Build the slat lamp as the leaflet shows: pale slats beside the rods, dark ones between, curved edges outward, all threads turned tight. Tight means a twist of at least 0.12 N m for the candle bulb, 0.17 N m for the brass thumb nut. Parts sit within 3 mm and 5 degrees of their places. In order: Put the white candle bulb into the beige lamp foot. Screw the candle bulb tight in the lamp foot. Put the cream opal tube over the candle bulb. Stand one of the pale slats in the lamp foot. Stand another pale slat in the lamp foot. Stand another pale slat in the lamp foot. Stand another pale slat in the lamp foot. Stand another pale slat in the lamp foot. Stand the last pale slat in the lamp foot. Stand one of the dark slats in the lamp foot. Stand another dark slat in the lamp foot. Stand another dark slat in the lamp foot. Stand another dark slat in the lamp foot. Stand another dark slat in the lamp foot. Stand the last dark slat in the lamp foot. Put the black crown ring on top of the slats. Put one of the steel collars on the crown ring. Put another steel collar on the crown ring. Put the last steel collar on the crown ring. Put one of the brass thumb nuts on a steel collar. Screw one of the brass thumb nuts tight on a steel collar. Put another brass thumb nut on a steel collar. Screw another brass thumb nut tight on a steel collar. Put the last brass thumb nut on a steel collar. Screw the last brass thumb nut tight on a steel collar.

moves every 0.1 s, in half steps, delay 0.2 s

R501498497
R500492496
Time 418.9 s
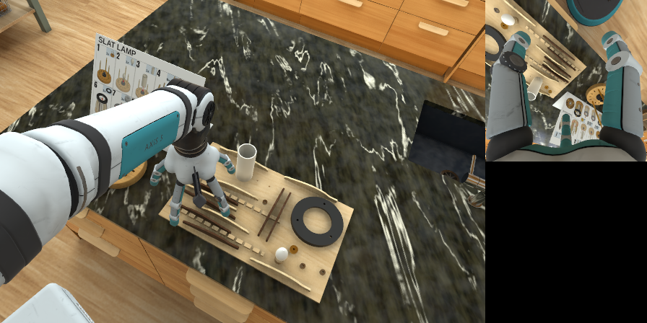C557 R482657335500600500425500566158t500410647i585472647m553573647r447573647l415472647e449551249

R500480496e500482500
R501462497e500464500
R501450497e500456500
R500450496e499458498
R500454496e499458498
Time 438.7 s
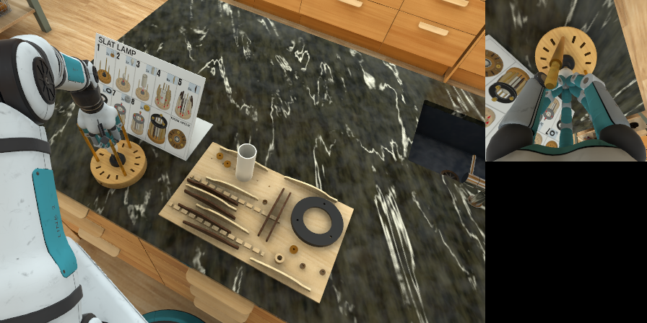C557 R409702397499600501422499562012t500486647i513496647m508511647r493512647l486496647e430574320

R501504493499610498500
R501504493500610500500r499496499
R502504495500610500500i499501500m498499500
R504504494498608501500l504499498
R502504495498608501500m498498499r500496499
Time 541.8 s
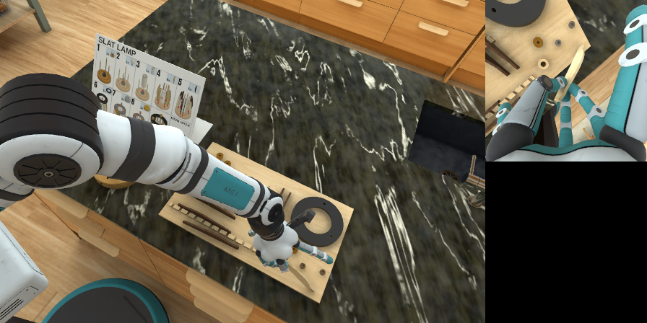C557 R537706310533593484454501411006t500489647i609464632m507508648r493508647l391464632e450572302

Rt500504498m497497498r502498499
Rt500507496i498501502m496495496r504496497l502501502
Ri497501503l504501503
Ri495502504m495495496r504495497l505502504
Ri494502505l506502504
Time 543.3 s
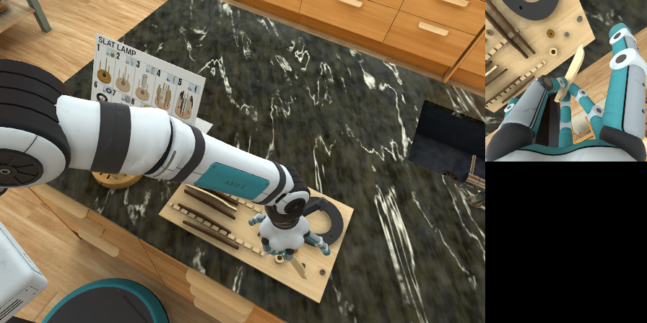C557 R533686315508600495458499409005t500490647i594470643m506508647r493508647l405469642e447566298

R448498553516486546500
R444500557514484546500
R434500569511482539500
R421500580507478528500
R410500588503472514500
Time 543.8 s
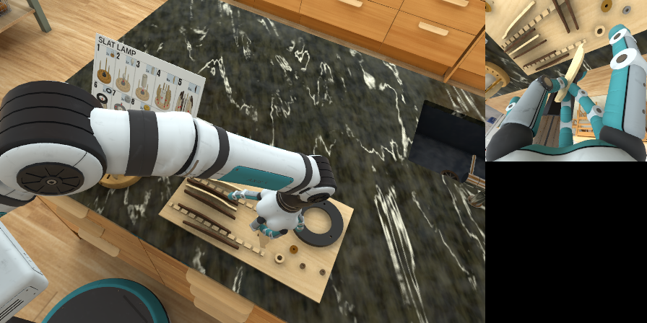C557 R519684329468594507472498404005t500490647i593470643m506508647r494508647l407470643e453576303

R406500590501470506500
R407498591501470502500
R409500590500470500500
R409498590500468500500
R409500590500468500500
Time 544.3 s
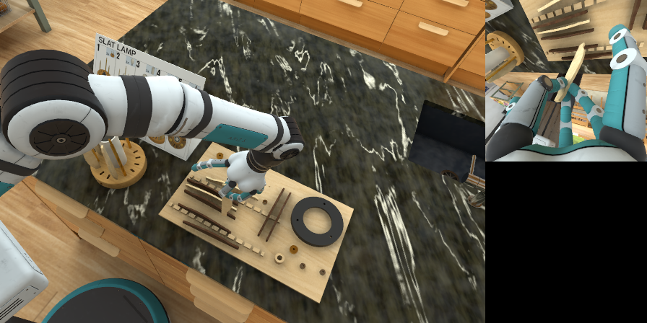C557 R495685354458591498498497400005t500490647i593470643m506508647r494508647l407470643e444572317

R411498590501468502500
R410498588501470502500
R410500588500470500500
R409500590500470500500
R409500590501472502500
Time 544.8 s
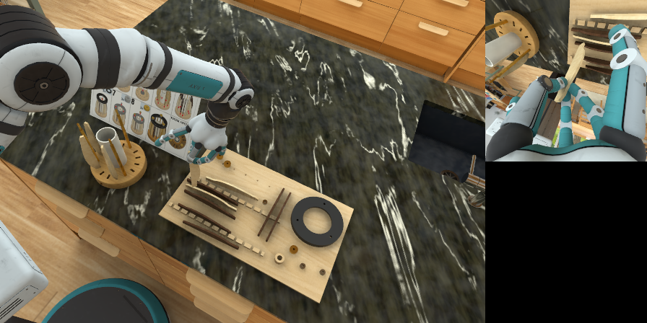C557 R471685378460591486527497404005t500490647i593470643m506508647r494508647l407470643e432570332

R410498588503474501500
R412498587503476501500
R411498585501478502500
R411502572500482500500
R415504554502484499500
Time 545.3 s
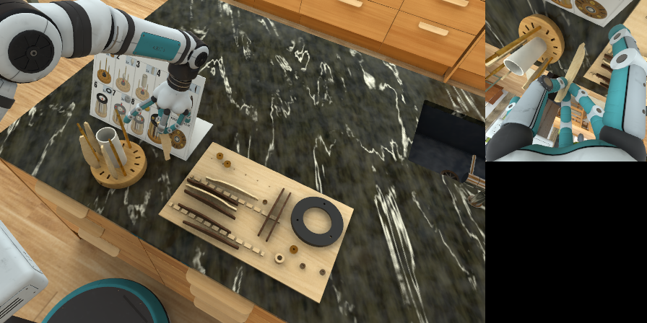C557 R447685403465591476551497414005t500490647i593470643m506508647r494508647l407470643e420575347

R425504520503488501500
R437506487501494502500
R453506472
R466506472
R481504480
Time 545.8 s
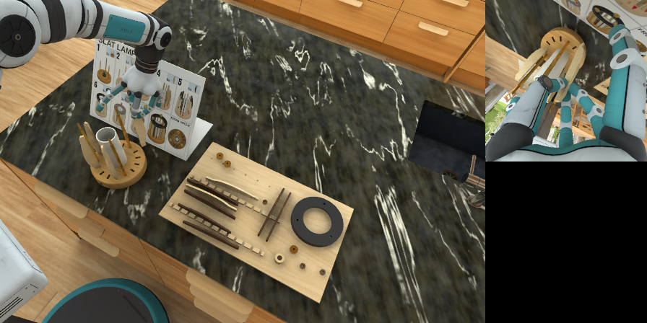C557 R428687411468591472560497420005t500490647i593470643m506508647r494508647l407470643e412575350

hold
hold
hold
hold
hold
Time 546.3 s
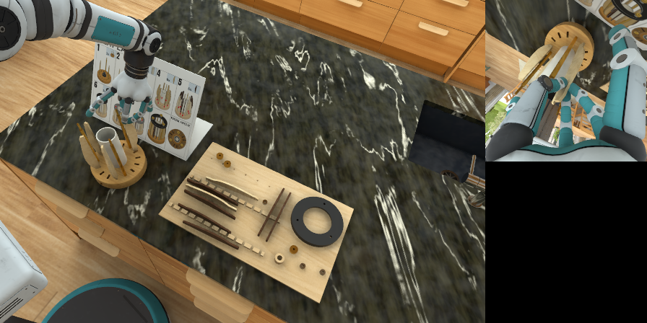C557 R423688408468591473560497420005t500490647i593470643m506508647r494508647l407470643e410572349

hold
Rr504495496
hold
hold
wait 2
R500498496
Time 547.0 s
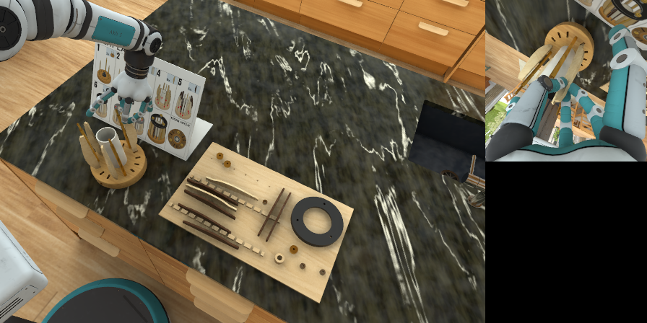C557 R423688408468591473560497420005t500490647i593470643m506508647r493508646l407470643e410572349

R502498495
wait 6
R499498498
R500498500
R500498500
hold
hold
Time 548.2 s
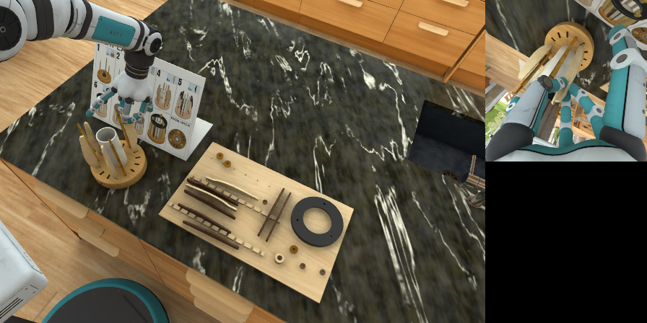C557 R423688408468591473560497420005t500490647i593470643m506508647r493508646l407470643e410572349

R500502496
R500504496
R501506497
R501506497
R501506497
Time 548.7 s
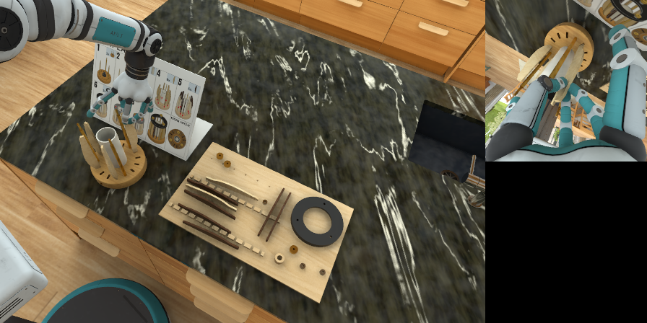C557 R423689408468591472560497420005t500490647i593470643m506508647r493508646l407470643e410572349

R500504496
hold
hold
hold
hold
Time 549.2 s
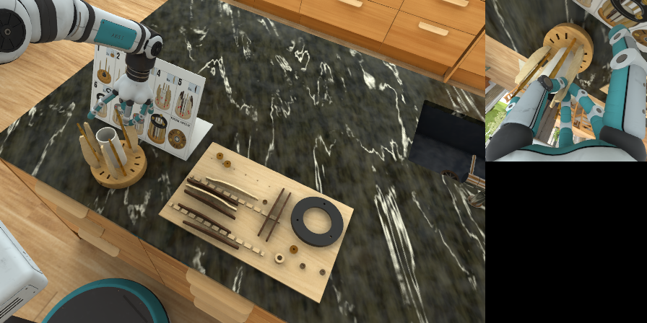C557 R423691408468591472560497420005t500490647i593470643m506508647r493508646l407470643e410573350

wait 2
R498508496502498499500
R496518497501496497500
R496520497
R496516497501498497500
hold
R498502496t501505498m496496498r503497498
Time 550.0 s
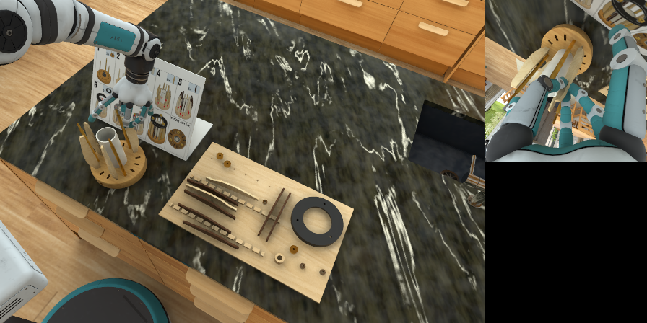C557 R423694408469591472561497421005t500490647i593470643m506508647r493508646l407470643e410575351

Rt500502499m499499499r501499499
Rt500499500m500501500r500501500
Rm501501500
Rt500499500r500501500
Rm501501500r499501500
Rt500498499
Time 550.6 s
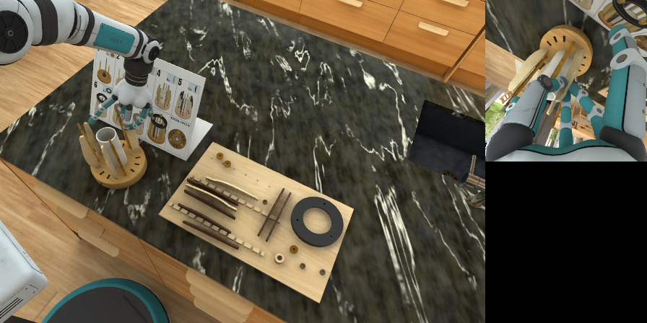C557 R423695408470591472562496421008t500488647i593470643m507509648r493509647l407470643e410575351

hold
Ri505498498m501502500l495499497
Ri512496493m500501499l489496493
Ri514495490l487496492
Ri511496491l489496492
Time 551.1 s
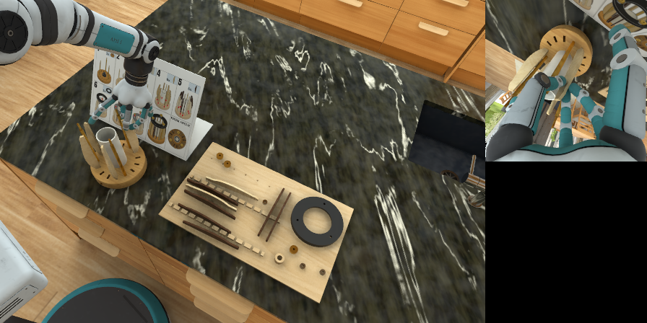C557 R423695408470591472562496421010t500486646i595470642m508510648r492510647l406469643e410575351

Ri509497493l491497493
Rl494498494
Ri504499497
R503492496m501501500r500501500
R515466504502502499500l496499496
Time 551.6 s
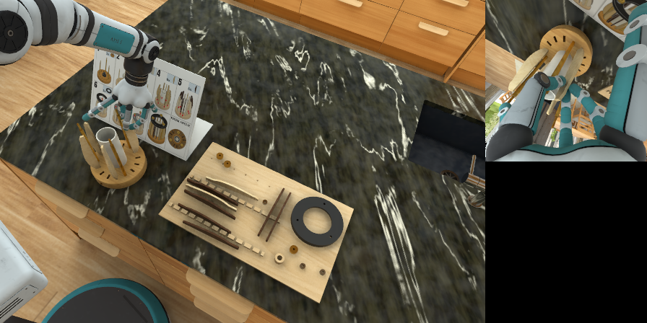C557 R423695408470591472562496421011t500486646i612464630m508510647r492510647l389464631e410575351

R536444509504506498500t500499500l496499496
R572462491504516496500m500501500l496499496
R600500468505524493500l496499496
R611530453508530489500l496499496
R609540450508534485500l496499496
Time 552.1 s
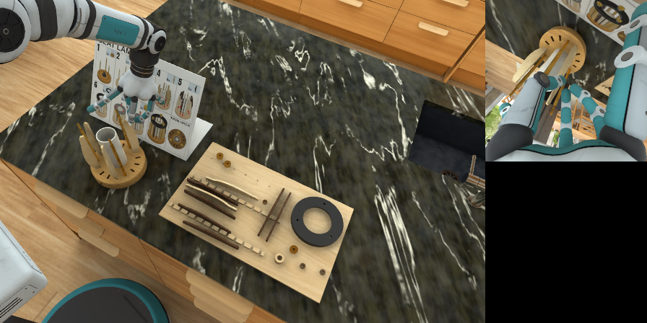C557 R434688408470593477555497417013t500485646i613464629m509511647r492511647l391465633e415572347

R605544450507538483500
R602544449508542480500
R605546450507544479500
R606544449505544479500
R605544452504544480500
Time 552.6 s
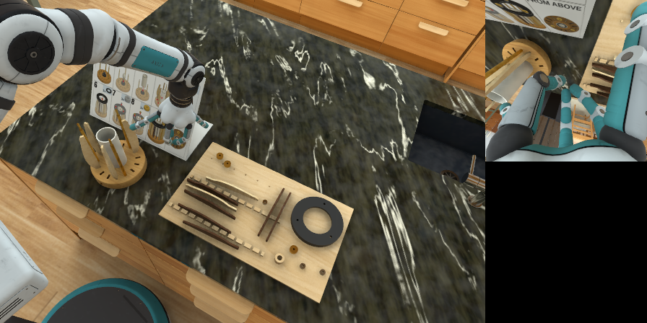C557 R463700396479597493522497403013t500485646i613464629m508512647r492511647l391465633e428573339

R605544452503542479500
R605546452500540478500
R604546452499540480500
R604544452498536483500
R600544454496530484500
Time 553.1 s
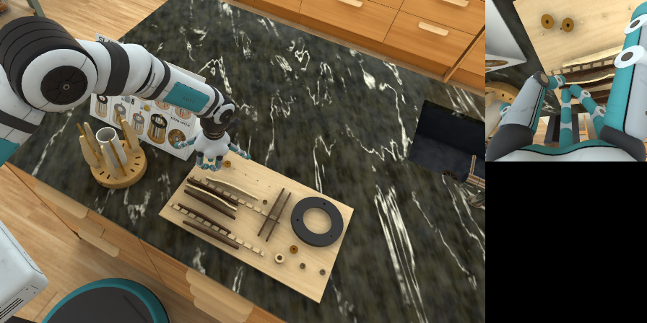C557 R489711384494600499486498401013t500485646i613464629m508512647r492511647l391465633e438579334

R588538460497524486500
R568528470497516490500
R538514483499508494500
R513504494
hold
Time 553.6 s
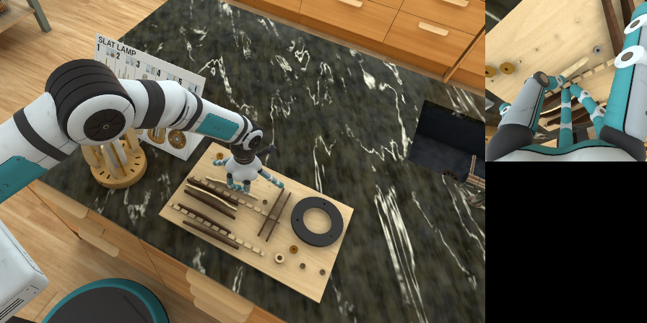C557 R515723373505600497460499408013t500485646i613464629m508512647r492511647l391465633e449593330

hold
hold
hold
hold
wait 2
R497498499
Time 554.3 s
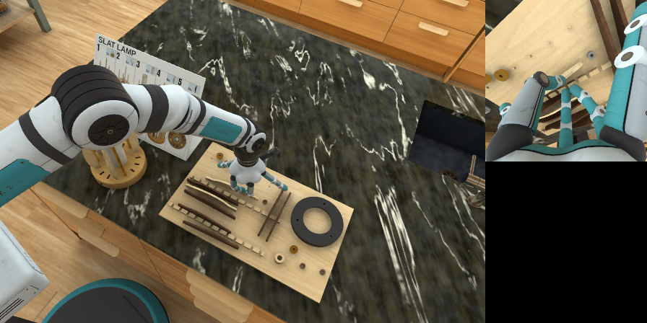C557 R516723372506600497460500408013t500485646i613464629m508512647r492511647l391465633e449593330

hold
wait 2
R508510494500498500500
R520524490
R520534490500498500500
R512534492
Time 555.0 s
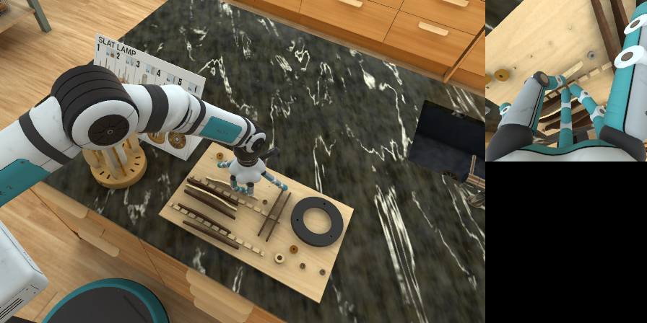C557 R517725372506600497461499408013t500485646i613464629m508512647r492511647l391465633e450596330

R504528496
R501518497
R499512498
R499506498
hold
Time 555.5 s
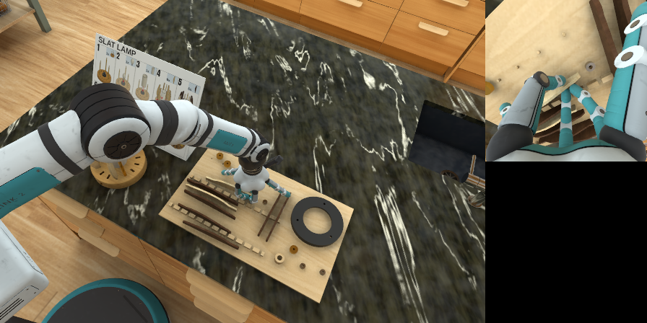C557 R519732371506600497461499408013t500485646i613464629m508512647r492511647l391465633e452602330

hold
Rt500501500m499499500r501498500
Rt500504500m497496500r503495500
hold
Rt500504500m497496499r504495499
Rt500499500m496495500r503497500
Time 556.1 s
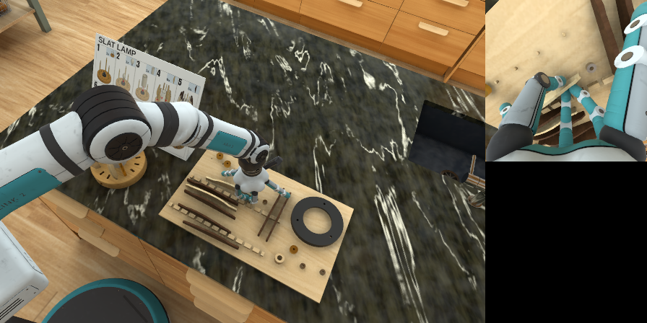C557 R519733371506600497461499408008t500488646i613464629m507510647r493509648l391465633e452603330

Rt500499500m495495501r501499499
Rt500501499m496495501r503498498
Rt500503499i499500500m498499497r503497497l497499497
Ri499500501l498499498
R499502498i499500501
